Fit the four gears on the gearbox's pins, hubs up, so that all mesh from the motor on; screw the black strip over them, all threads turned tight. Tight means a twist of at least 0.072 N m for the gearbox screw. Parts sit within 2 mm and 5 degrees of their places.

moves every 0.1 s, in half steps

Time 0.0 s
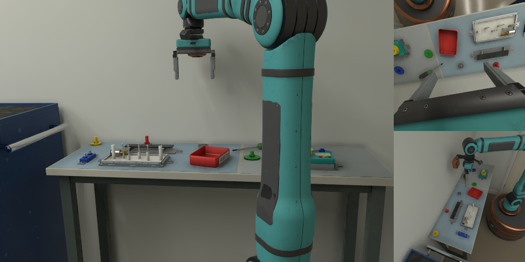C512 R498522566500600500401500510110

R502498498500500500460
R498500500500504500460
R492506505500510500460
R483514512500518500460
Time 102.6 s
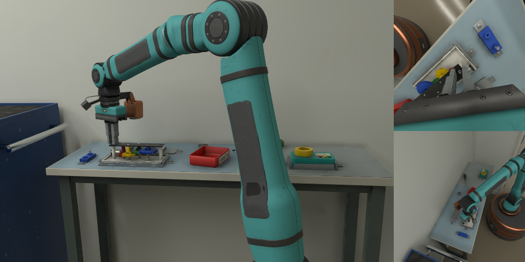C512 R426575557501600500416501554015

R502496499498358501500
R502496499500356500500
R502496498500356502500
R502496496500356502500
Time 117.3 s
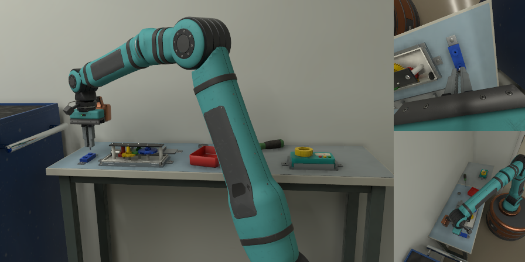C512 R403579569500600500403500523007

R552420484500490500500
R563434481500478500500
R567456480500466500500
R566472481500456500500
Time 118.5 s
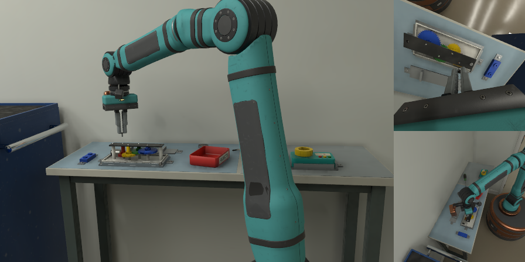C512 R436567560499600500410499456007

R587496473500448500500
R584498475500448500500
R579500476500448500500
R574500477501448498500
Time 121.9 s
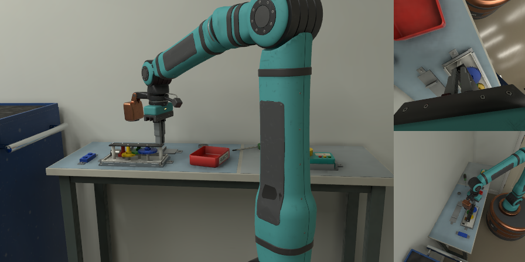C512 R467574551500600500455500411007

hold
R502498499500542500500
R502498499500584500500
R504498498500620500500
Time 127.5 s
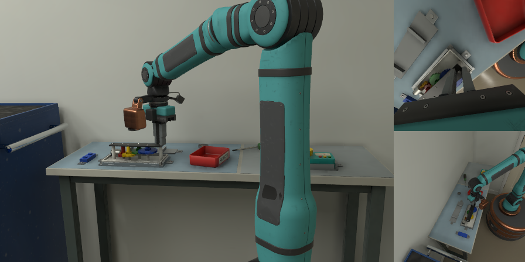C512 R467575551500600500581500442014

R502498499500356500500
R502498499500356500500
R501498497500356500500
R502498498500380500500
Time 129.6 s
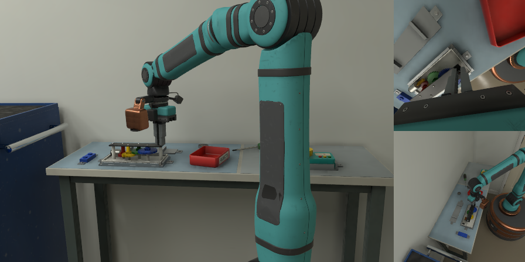C512 R467575551500600500575500434008

R502498499500644500500
R501498499500644500500
R501498498500644500500
R501496498500642500500
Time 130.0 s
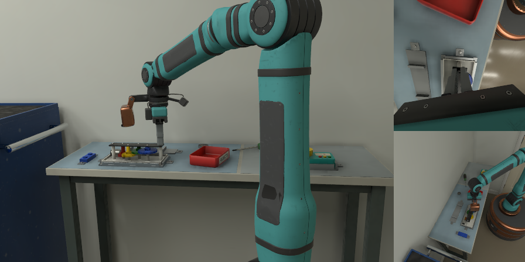C512 R467575551500600500506500400008

R502496498500642500500
R502496498500642500500
R501498498500644500500
R503496497502644499500
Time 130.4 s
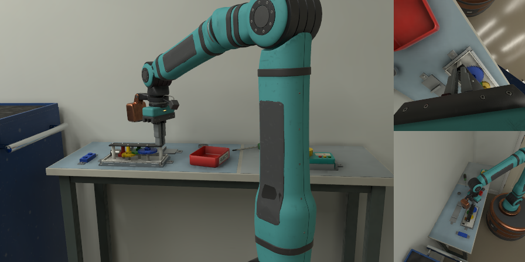C512 R467575551500600500434500425008

R502496496502644499500
R503496497501644499500
R501498498500644500500
R501498498500644500500
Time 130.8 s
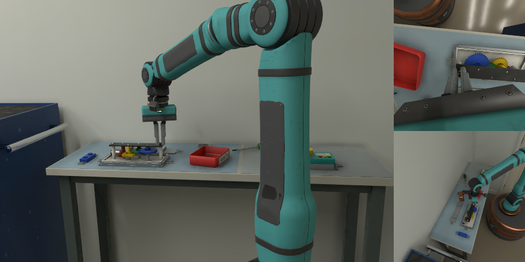C512 R468575551500600500400500494008

R500498498500644500500
R502496498500644498500
R501496498500644500500
R502496499500642500500
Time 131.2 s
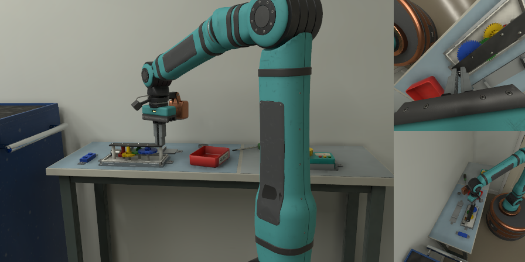C512 R468575551500600500425500567008

R502496499500642500500
R501498499499644499500
R501498498498644499500
R501496498500644500500
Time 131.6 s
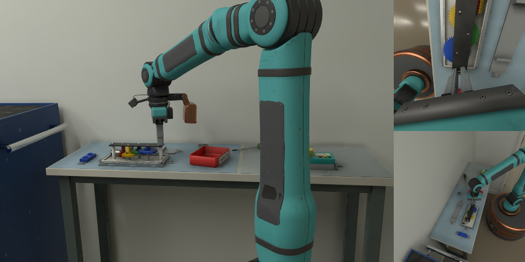C512 R468575551500600500494500600008

R500496498500644500500
R502498498500644500500
R501498498500620500500
R502498499500578500500
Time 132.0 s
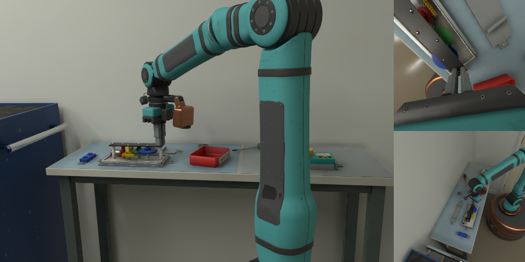C512 R467575551500600500562500578008

hold
R502498499500514500500
hold
hold
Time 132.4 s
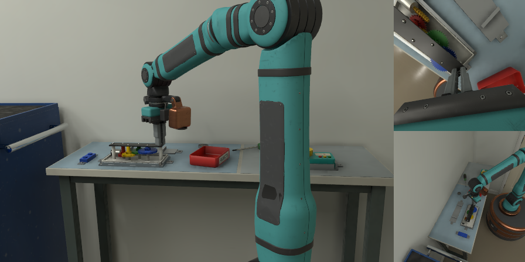C512 R467576551500600500570500571008

hold
R501498499500500500510
R501498499500500500507
hold
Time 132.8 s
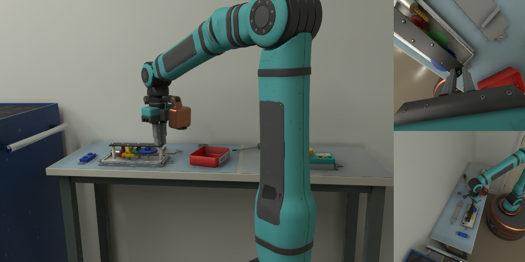C512 R467575551500600500570500571015

hold
R503498497500494500500
R503498497500456500500
R503496497500414500500
R500496497500380500500
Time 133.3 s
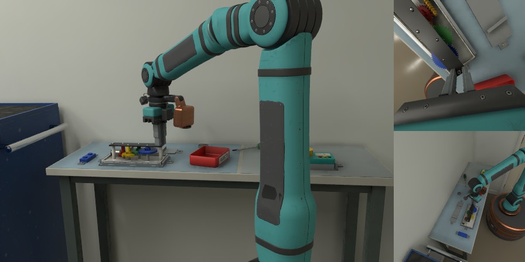C512 R468575551500600500549500587015

R501496497500364500500
R501498497500358500500
R501498498500356500500
R502498498500356502500
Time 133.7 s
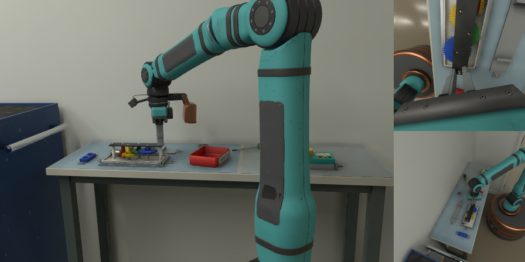C512 R468575551500600500475501597015

R502496498500356502500
R503496499500356500500
R501496498500356500500
R501498499501358501500
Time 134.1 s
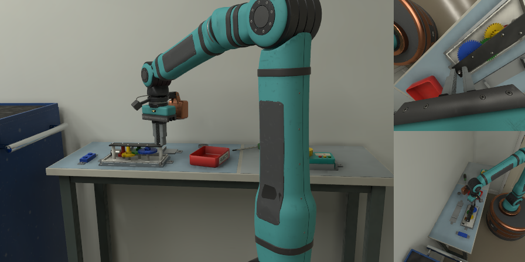C512 R467575551501600499414501550015

R502498499501358502500
R502496499501358502500
R501496498500356500500
R502496498500356500500
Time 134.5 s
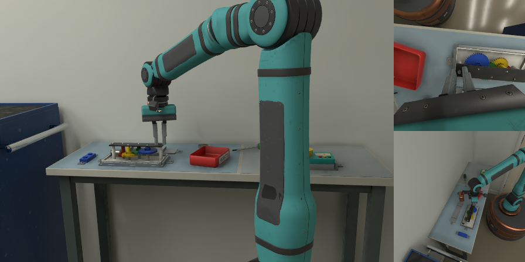C512 R467575551501600500403500475015

R502498498500356500500
R503498499499356502500
R501498498499356502500
R501496499499356501500
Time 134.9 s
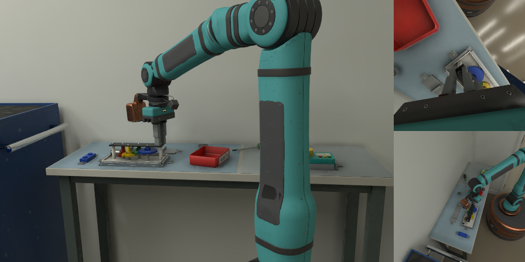C512 R468575551500600500450500413015

R500496497501356502500
R501496497501356502500
R501496498500356500500
R502498498500358500500
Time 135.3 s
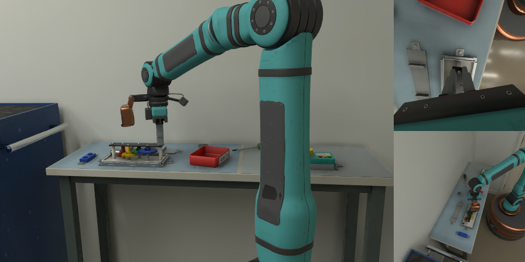C512 R468575551500600500526500403015

R502498498500358500500
R503498499500358500500
R501496498500356500500
R501496499500356500500
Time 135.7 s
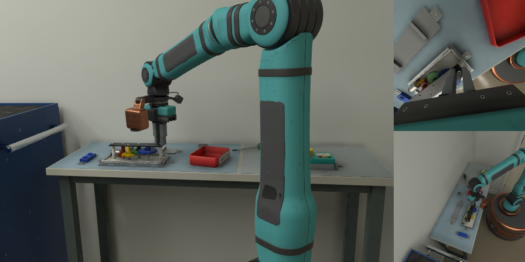C512 R468575551500600500587500450015

R502496499500356500500
R502498499500356500500
R501498498500364500500
R500498498500400500500
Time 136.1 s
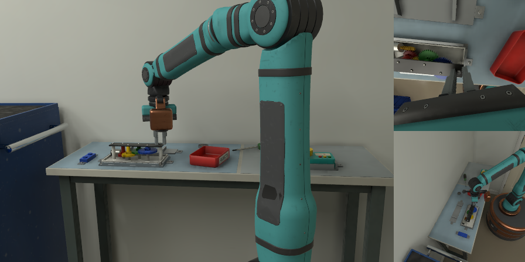C512 R468575551499600500597501524015

R500498498500442500500
hold
hold
hold
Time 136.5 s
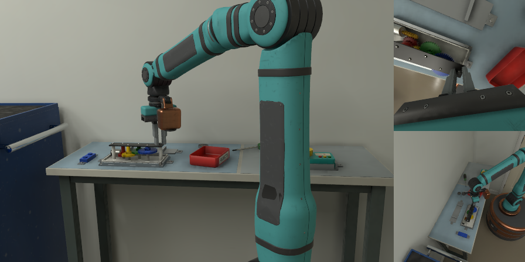C512 R467575551500600500592501540015

R503496497500500500485
hold
hold
hold
R501496498500508500500
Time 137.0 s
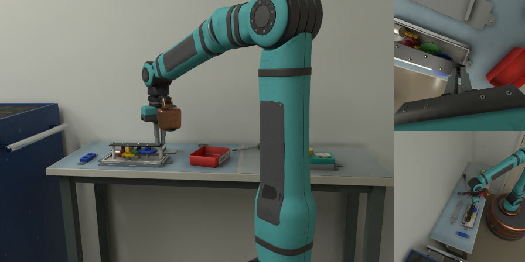C512 R468575551499600500592501540008

R501496498500544500500
R501496498500586500500
R501496498500620500500
R502498499500636500500
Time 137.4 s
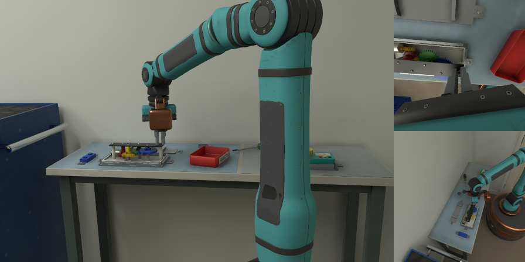C512 R468575551500600500600500506008

R502498498500642500500
R502498498500644500500
R501496497500644500500
R502496499500644500500
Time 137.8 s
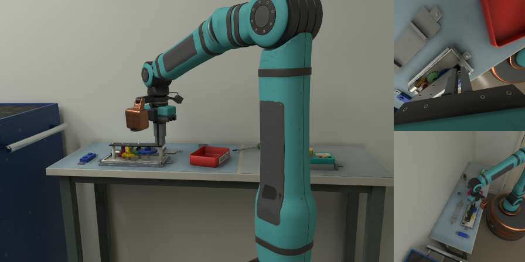C512 R468575551500600500575500434008

R502496499500644500500
R501498498500644500500
R501498498500642500500
R501496496500642500500
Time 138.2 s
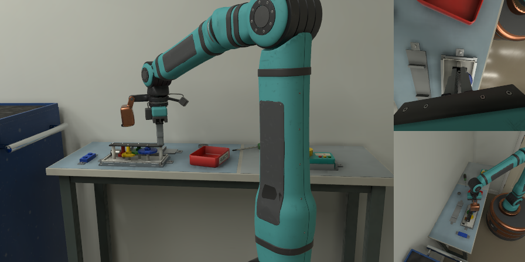C512 R468575551500600500506500400008

R502496498500642500500
R502496498502644500500
R501496497502644499500
R501496497502644499500
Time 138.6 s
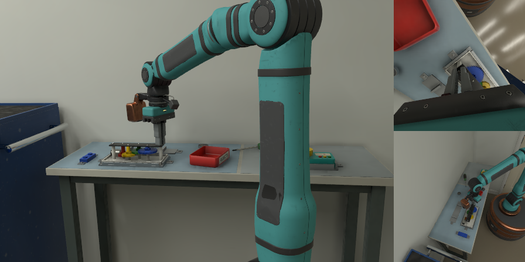C512 R468575551500600500434500425008

R502496499500644500500
R501498498500644500500
R503498499500644500500
R503498497500644500500
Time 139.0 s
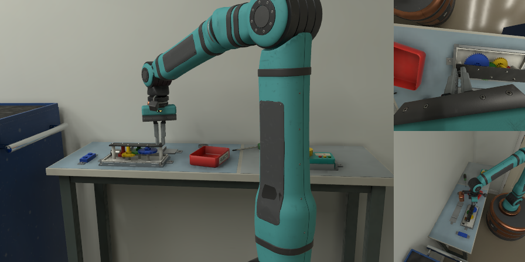C512 R468575551500600500400500494008

R502496498500644498500
R502496498500644498500
R501496497499642498500
R501496497500642500500
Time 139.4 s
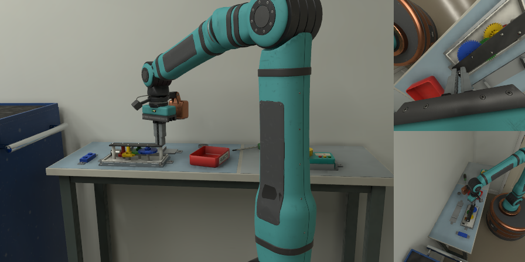C512 R468575551500600500425500566008

R501498499500642500500
R501498498500644500500
R501496498500644500500
R502496499500644500500
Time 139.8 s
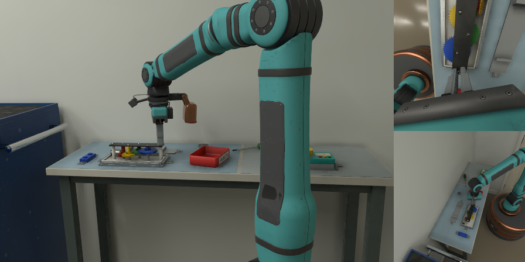C512 R468575551500600500494500600008

R502496498500644500500
R502496498500636500500
R501496497500600500500
R501496497498558501500
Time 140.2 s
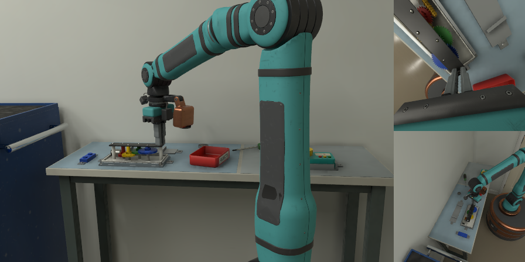C512 R468575551500600500562500578008

hold
hold
hold
R501498499500500500500
hold
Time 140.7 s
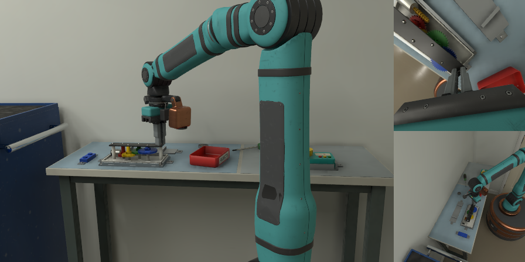C512 R467575551500600500570500571008

R501498499500500500510
R501496499500500500507
hold
hold
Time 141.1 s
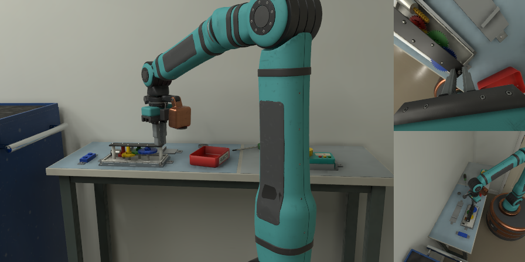C512 R467575551500600500570500571015

R503498497500476500500
R503498497500434500500
R503498497500394500500
R502496499501370502500
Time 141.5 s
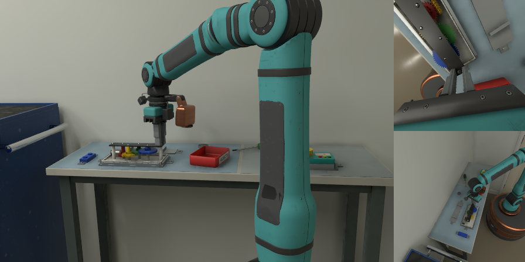C512 R468575551500600499541501591015

R501496497501360502500
R501496497501358502500
R502498498502356500500
R502498498502356500500
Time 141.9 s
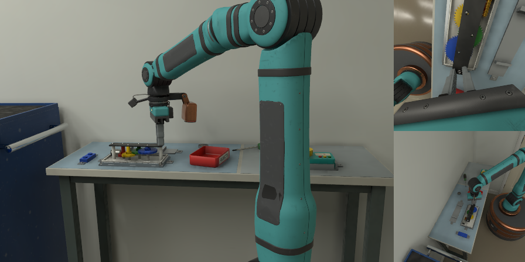C512 R468575551500600499465500594015

R502498499502356501500
R501498498500356500500
R501496498500358500500
R502498499500358500500
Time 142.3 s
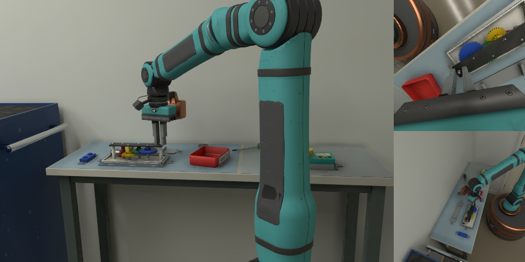C512 R468575551500600499409501542015

R501496497501356502500
R501498497501356502500
R502496498500356502500
R502498498500356500500
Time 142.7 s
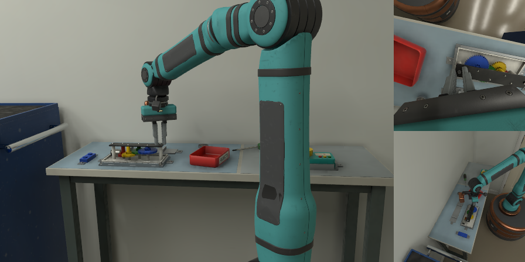C512 R467575551500600500406500465015

R502496499500356500500
R501498498500356500500
R501496498499358502500
R502498499500358503500
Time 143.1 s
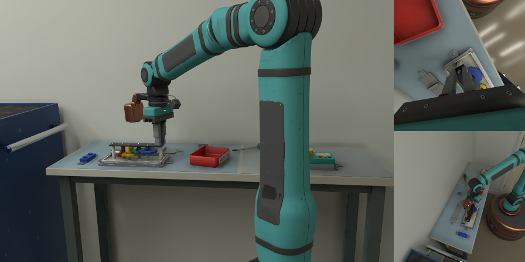C512 R467575551501600500459500409015

R502498499501356502500
R501498497501356502500
R502496498500356500500
R502496498500356500500
